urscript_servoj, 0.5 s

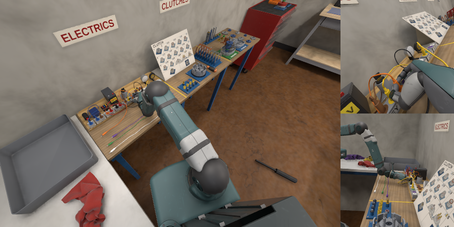R joints -15 69 88 -54 80, 756 229 896, 57 77 -29, 81 -59 0, 0, tips 20 37 106, 19 56 109, 6 45 62. Torso joints 686. Base. Camera 8 151 1629, 56 -18 -81, -30 -95 0
servoj([-0.2681, 1.2114, 1.5285, -0.9346, 1.3875])
rq_move(255)
set_thumb([0.020, 0.037, 0.106])
set_index([0.019, 0.056, 0.109])
set_middle([0.006, 0.045, 0.062])
set_torso([0.686])
set_base([0.000, 0.000, 0.0000])

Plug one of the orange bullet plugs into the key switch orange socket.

servoj([-0.2674, 1.1940, 1.5485, -0.9230, 1.3976])
set_thumb([0.021, 0.037, 0.106])
set_index([0.018, 0.055, 0.109])
set_base([0.000, 0.000, -0.0003])
